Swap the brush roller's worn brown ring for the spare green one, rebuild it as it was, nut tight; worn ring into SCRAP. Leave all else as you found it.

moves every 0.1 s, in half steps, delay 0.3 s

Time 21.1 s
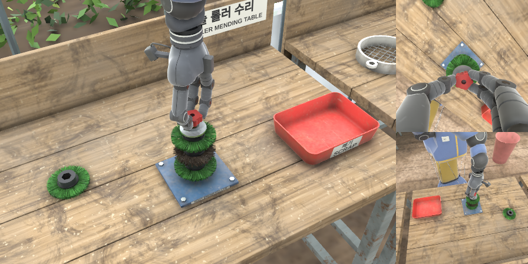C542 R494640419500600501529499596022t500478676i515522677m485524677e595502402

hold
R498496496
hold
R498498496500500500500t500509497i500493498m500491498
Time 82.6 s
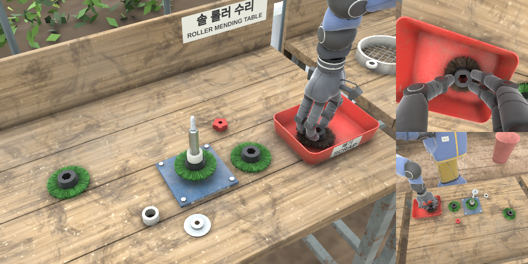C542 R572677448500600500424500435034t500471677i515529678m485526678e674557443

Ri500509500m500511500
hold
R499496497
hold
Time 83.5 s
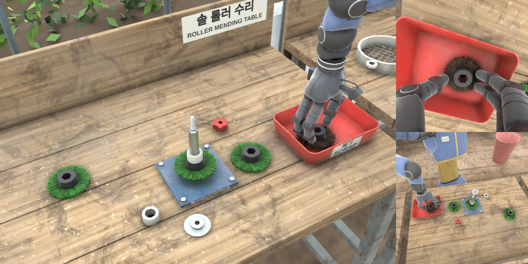C542 R572677448500600500424500435058t500459677i515540678m485539678e674557443

R493426493515496507500e521474482
R472416488521496511500e514466481
R452414482527494514500e503464483
R434424478529492518500e487464487
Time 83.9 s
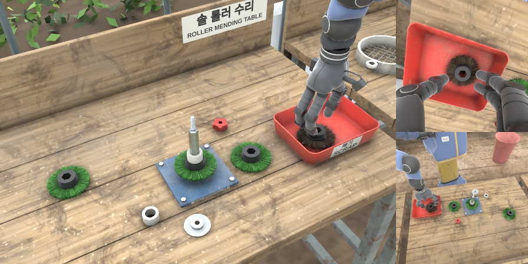C542 R571668448498600504425501434058t500459677i515540678m485539678e676555442

R422436475529492518500e469464493
R406440472521490515500e451462495
R397440473511488512500e437462496
R395440472506488509500e430460494
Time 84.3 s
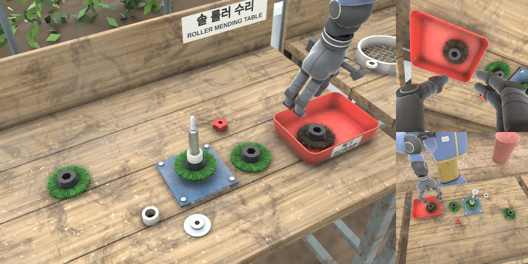C542 R559651445486596523428506431058t500459677i515540678m485539678e676545437

R393440471503488507500e427462492
R393442471500486504500e424466490
R390446472500486504500e422470489
R386458471501486506500e416478490
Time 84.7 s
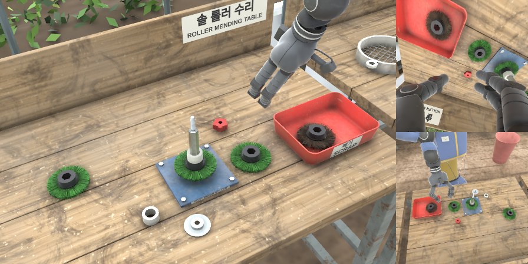C542 R536638440477592530433507426058t500459677i515540678m485539678e661535436

R384472470502484504500e410486493
R381484471502484504500e407494494
R380494470501486506500e405502493
R380498470501486506500e404506492
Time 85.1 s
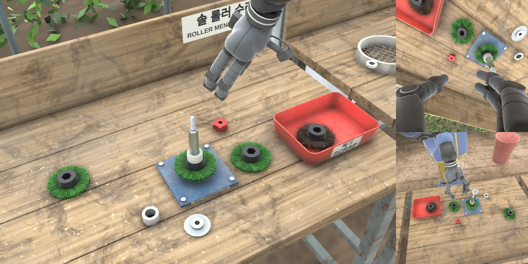C542 R511628435471592528441506419058t500459677i515540678m485539678e641526432

R380500470504484505500e403508489
R381508471504486505500e403514489
R381520471501486506500e403524489
R388536472501486506500e405532490
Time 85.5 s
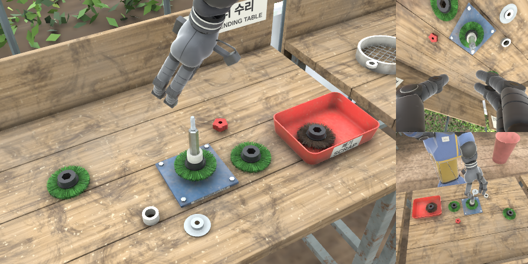C542 R484627429467591525450506413058t500459677i515540678m485539678e618524430

R392550473504488505500
R395560475504488505500
R397564476504488505500e409552491
R403562477503490507500e414550487
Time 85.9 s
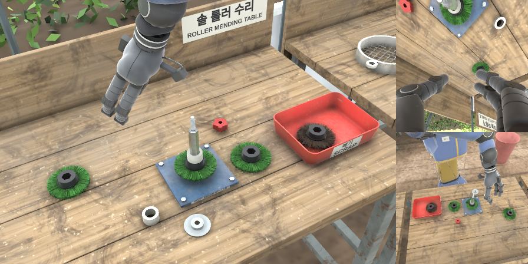C542 R458634423463590522459506409058t500459677i515540678m485539678e596527426

R411558477501492506500e421550484
R422552482502494504500e430552484
R432546484502496504500e439550488
R446542488502496504500e451544491
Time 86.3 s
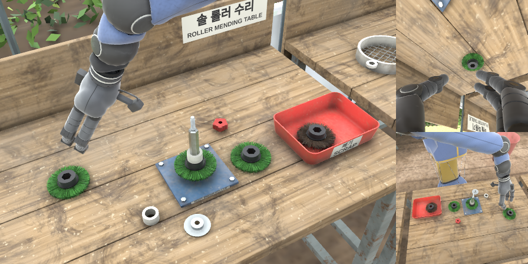C542 R435647418459589521467507406058t500459677i515540678m485539678e575537422

R460538492e464538494
R480534495501498503500e478532501
R495528497e490524505
R501518498
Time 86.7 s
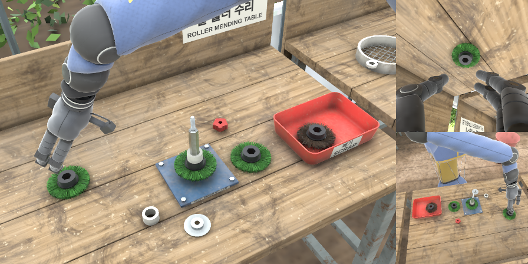C542 R421658415457588520470507405058t500459677i515540678m485539678e561546418

hold
R499498497
R500498496
hold
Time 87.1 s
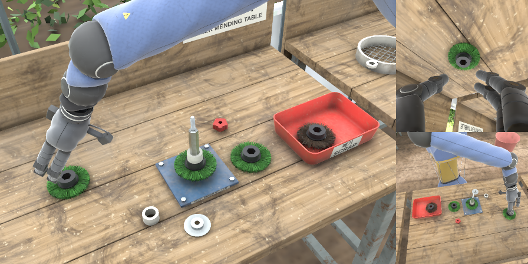C542 R419663414456587520471507405058t500459677i515540678m485539678e558550418

hold
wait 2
R499508502496498488500t500501500i500498500m500499500
R497520505491498476500t500506499i500495499m500496499
R493524503489498469500t500502500i500498500m500499500
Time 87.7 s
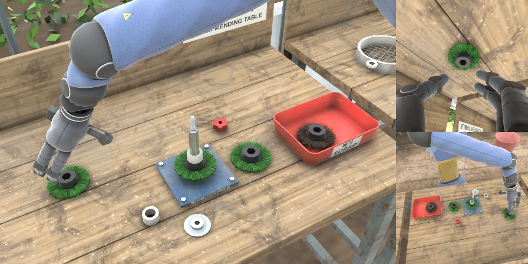C542 R419663414456587520471507405058t500459677i515540678m485539678e558550418

R494520501487498468500t500507499i500495499m500495500
R496518502487498468500t500501500i500499500m500498500
R496518502488500467500t500504500i500496500m500497500
R496524502488500467500t500498500i500500501m500500501
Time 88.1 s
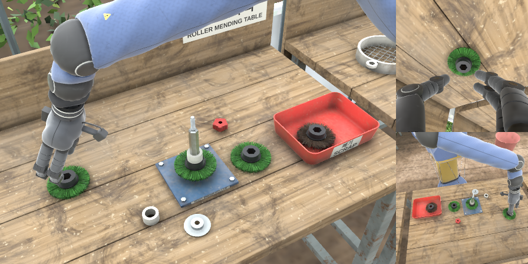C542 R419667415469594514473505404052t500462676i515537678m485537677e550553413

R494528499489498472500
R497526498493498484500i500501500m500501500
R502524497t500499501
R503514499
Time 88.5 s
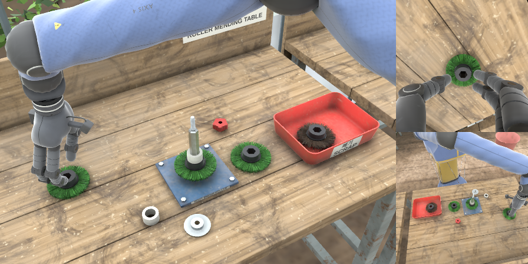C542 R419673416493600503475501403047t500465676i515534678m485535678e533560398

R501504498
hold
R502500497
hold
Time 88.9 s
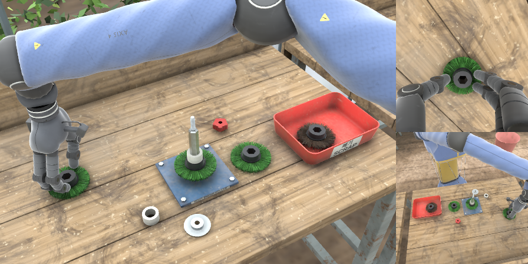C542 R418678416500600499476499403050t500463677i515535678m485536678e526566393

hold
hold
hold
hold
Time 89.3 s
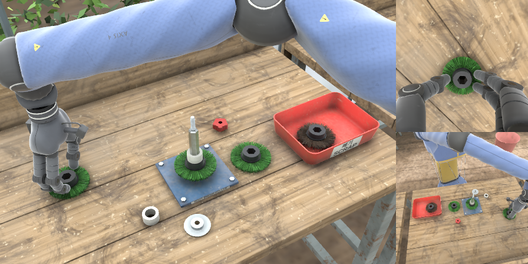C542 R418678416500600500476500403050t500463677i515535678m485536678e526566393

R503498499
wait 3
R499496497t500509500i500491500m500492500
R497496498t500513500i500488500m500488500
Rt500513500i500488500m500488500
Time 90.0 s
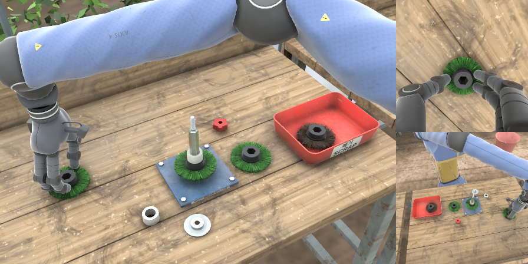C542 R419678416500600500476500403050t500463677i515535678m485536678e527566393

R499498497t500513500i500488500m500488500
Rt500504499i500497499m500499500
Rt500509496i500493497m500496498
Rt500514493i500489495m500492496
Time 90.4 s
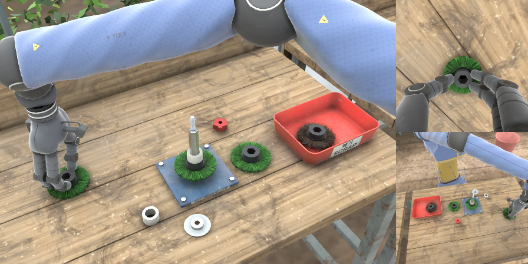C542 R418678416500600500476500403034t500471678i515528679m485527678e526567392

Rt500516494i500487496m500490496
R501496498m500489497
R502482497i500487496
R502464497502502501500
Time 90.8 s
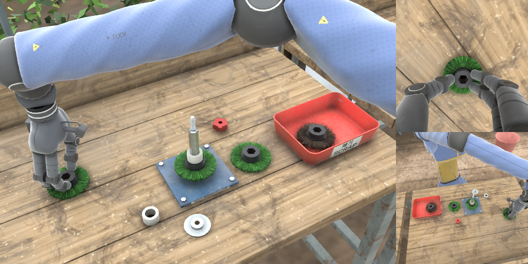C542 R418678416500600500476500403032t500473677i515528678m485527678e526567392

R506440499506502509500e527460517
R513426498510504518500e562436548
R523426498512504526500e589434572
R530434497511504531500
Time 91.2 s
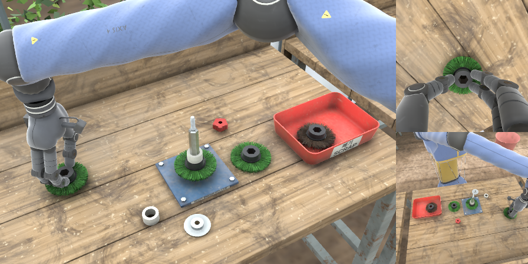C542 R418675416499600500475500403032t500473677i515528678m485527678e527564392

R536440499512506533500
R543442499514506535500
R558442498510508532500
R572440498508510529500e611464557
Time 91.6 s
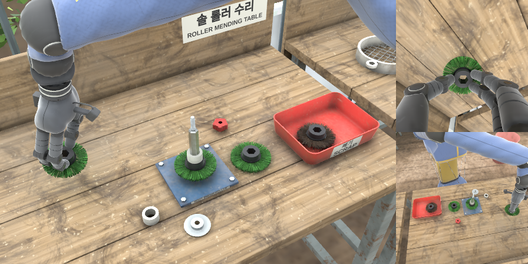C542 R423658417479597511471505404032t500473677i515528678m485527678e545549406

R582440501504510517500
R587438500498512503500
R588438503494514499500
R588438503493514496500e576466514
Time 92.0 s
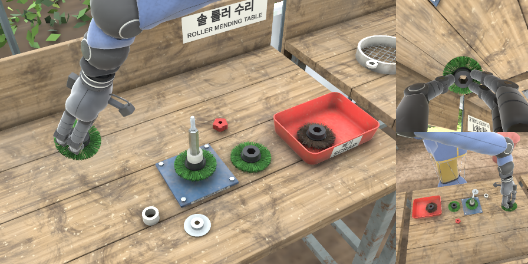C542 R436646417458588521463505407032t500473677i515528678m485527678e571539421

R591440502493514496500e575464509
R592444503494514494500e575470509
R587458505491512488500e556478504
R577472505486510477500e533482500
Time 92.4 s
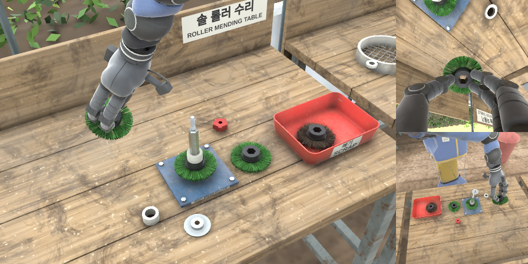C542 R456632418460589523454502411032t500473677i515528678m485527678e590531426

R566486504483508471500e509488494
R561494505481506467500e492492490
R559500504479506466500e483488485
R559504504479506466500e479472473
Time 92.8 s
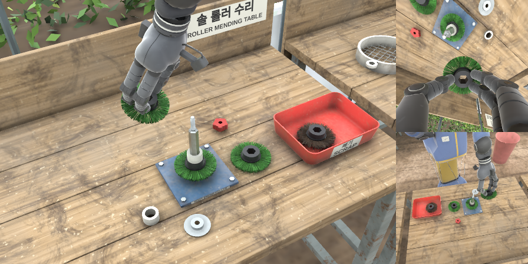C542 R475624419470594518447500415032t500473677i515528678m485527678e604525426

R554512503482506472500e482480479
R544520501487504480500e489500498
R529528502493502489500e490514508
R512526500
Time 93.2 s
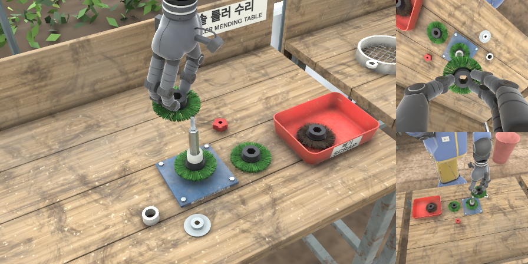C542 R488625420493600505444500417032t500473677i515528678m485527678e603520423

R502514497
hold
hold
R500496496
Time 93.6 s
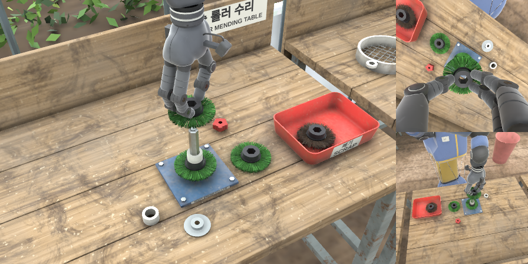C542 R494631421500600500442500418032t500473677i515528678m485527678e603521424

hold
R502500497
R502504497
R500508496
R500512496
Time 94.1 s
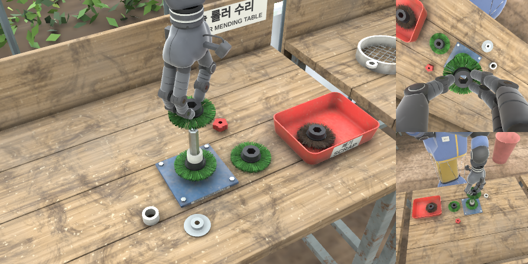C542 R494631420500600500442500418032t500473677i515528678m485527678e602522424

R499516497
R499520497
R499526497
R499528497
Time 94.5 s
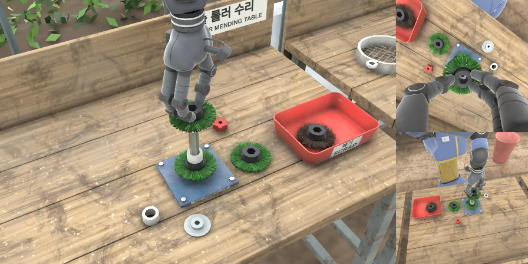C542 R494634420500600500442500418032t500473677i515528678m485527678e602523425

R499524497
R500522496e494512506
R500520496
R502516497
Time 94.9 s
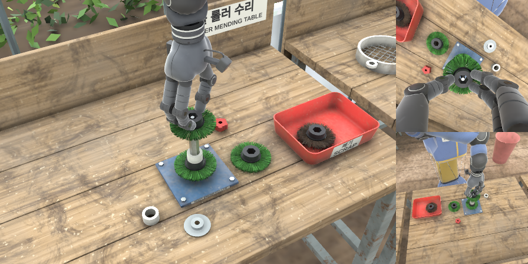C542 R494640420500600500442500418032t500473677i515528678m485527678e601526427

R501508498
hold
hold
hold
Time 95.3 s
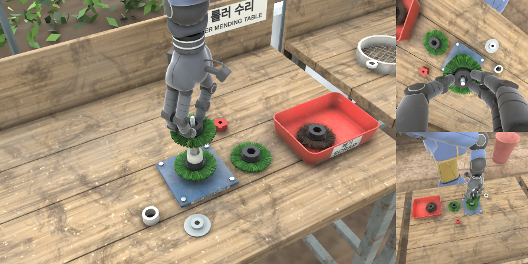C542 R494645420500600500442500418032t500473677i515528678m485526678e600528428

hold
hold
hold
R498496496
hold
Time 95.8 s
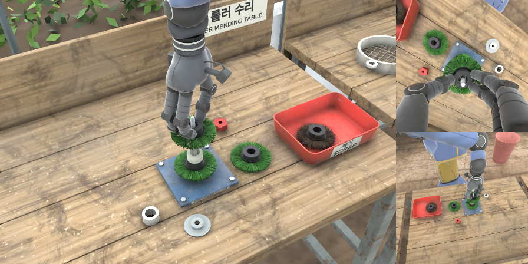C542 R494645420500600500442500418032t500473677i515528678m485526678e600528428

hold
R500508496
R500522496
R499534497
R499540497
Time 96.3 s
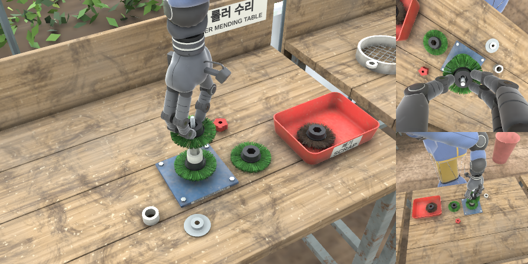C542 R494645420500600500442500418032t500473677i515528678m485526678e600528428

R499540497
R499534497e489520510
R500526496e491514506
R500518496
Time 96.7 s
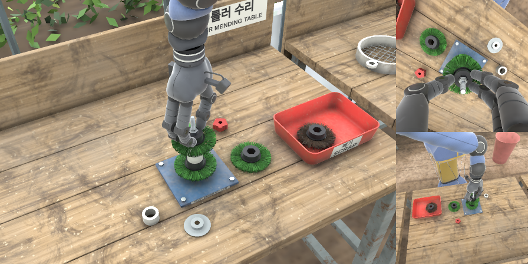C542 R494652420500600500442500418032t500473677i515528678m485526678e599533430

R499508497
hold
hold
Rt500511497i500490498m500492498
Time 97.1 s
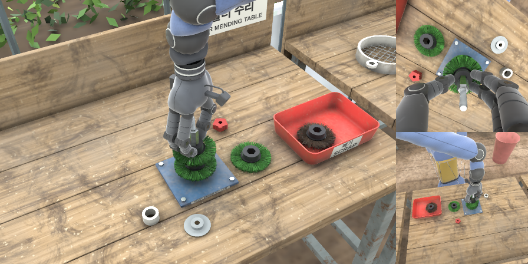C542 R494659420500600500442500418032t500473677i515528678m485526678e597535431

Rt500504499i500497499m500497499
Rt500499500i500501500m500501500
Rt500498500i500502500m500502500
Rt500497500i500503500m500503500
Rt500496500i500504500m500504500
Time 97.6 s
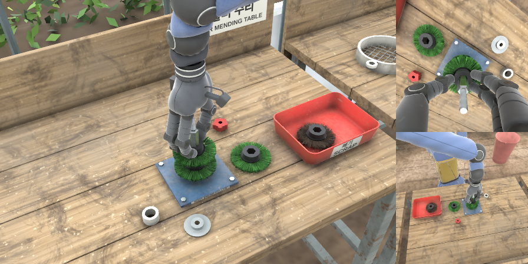C542 R494659420500600500442500418033t500472677i515528678m485526678e597536432

Rt500489500i500510500m500511500
Rt500491500i500508500m500509500
hold
hold
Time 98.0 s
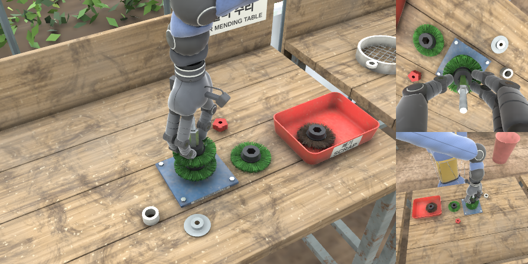C542 R494659420500600500442500418039t500469677i515531678m485529678e597536432

hold
hold
R499494497
R499482497
R500466496502500501500
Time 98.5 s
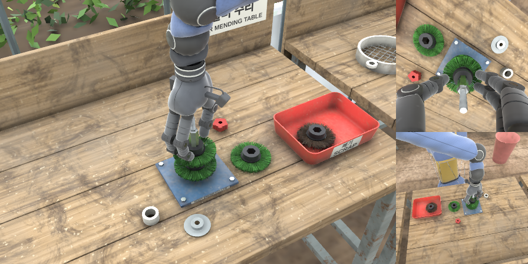C542 R494659420500600500442500418056t500460677i515539679m485538678e597536432

R500452496504500505500
R502444497506500509500
R504442498509500512500e539472494
R502440497510500514500
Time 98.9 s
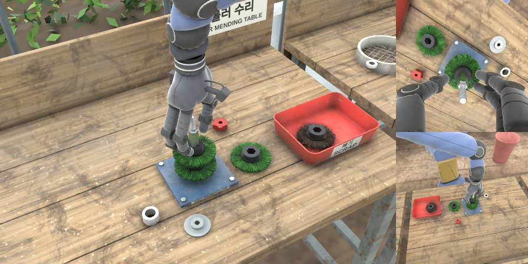C542 R494654420499600501442500418056t500460677i515539679m485538678e598534431

R501440494512500515500
R501442494513500517500
R498442492512500519500
R493444481512500519500e538480493
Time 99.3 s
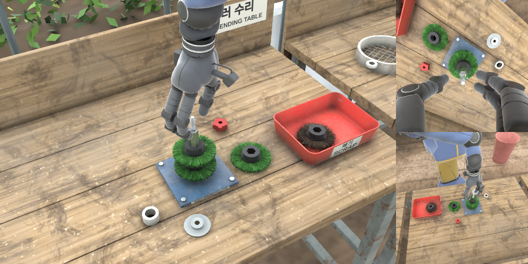C542 R494643420491599507442500418056t500460677i515539679m485538678e607527429

R475456461512500522500e516482489
R456472438511500524500e491490492
R444492423506500518500e463498491
R440510418500498512500e444506491
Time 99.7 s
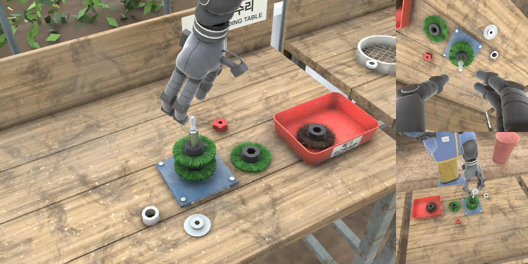C542 R493630418475595517442500418057t500460677i515539679m485538678e616522428

R444530423496498507500e436516493
R451542432495498504500e436524498
R459562444495498504500e437536506
R469578455e442544511
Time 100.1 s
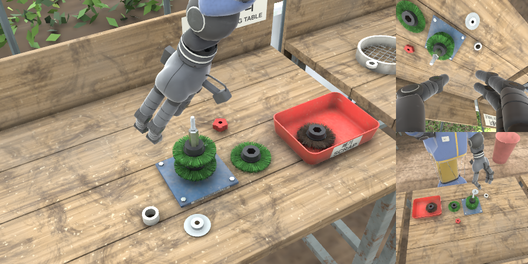C542 R480630402464591520443496418057t500460677i515539679m485538678e608520424

R480588468e448550515
R487590480499500502500e457556520
R493580489e468552520
R499566494499500502500e479544518
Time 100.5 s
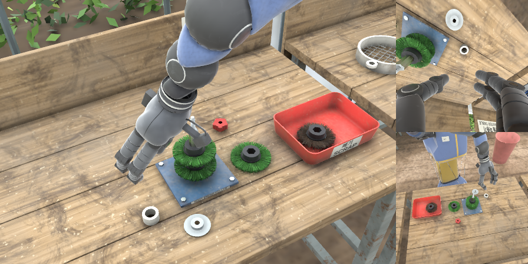C542 R472645390463591518443493418057t500460677i515539679m485538678e593526424

R499548497e488534516
R501534498e490526513
R499516497
R500504496
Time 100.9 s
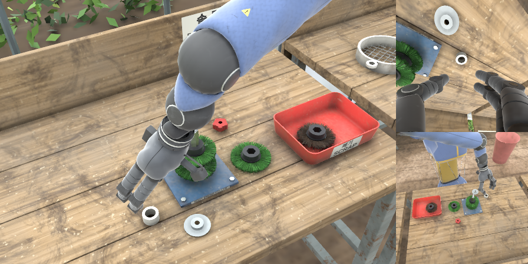C542 R470662389462591517443492418057t500460677i515539679m485538678e585536426

R500500496
hold
hold
hold
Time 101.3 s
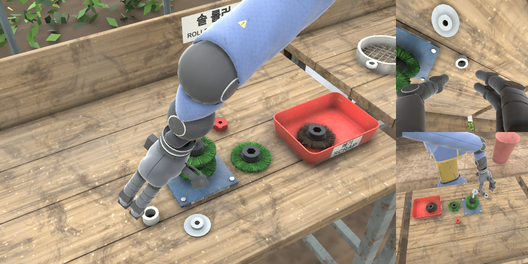C542 R470666389462591517443492418057t500460677i515539679m485538678e583539428

R499508497495500490500t500502499i500498499m500499500
R498520499491500480500t500507498i500495499m500496499
R496524500490500475500t500502500i500498500m500499500
R496522500489500472500t500506499i500495499m500495499
R497520498487500471500t500500501i500499500m500498500
